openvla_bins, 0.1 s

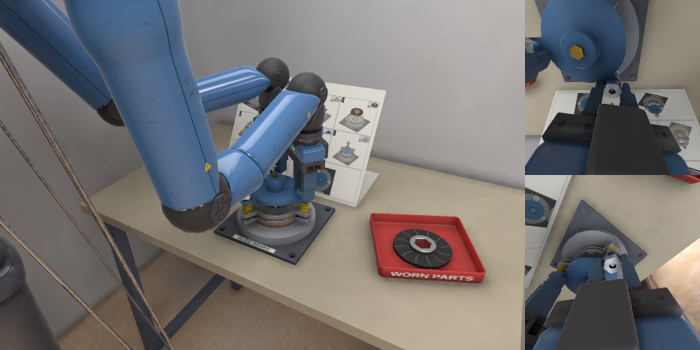R 92 33 837, 4 85 52, 29 49 -82, 33. L 32 -26 938, 5 85 52, -72 -33 61, 33. Base. Camera 586, -4 -85 -52

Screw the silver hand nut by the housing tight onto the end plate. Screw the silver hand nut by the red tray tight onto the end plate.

128 128 128 129 134 132 121 128 128 128 128 135 132 121 128 128 128
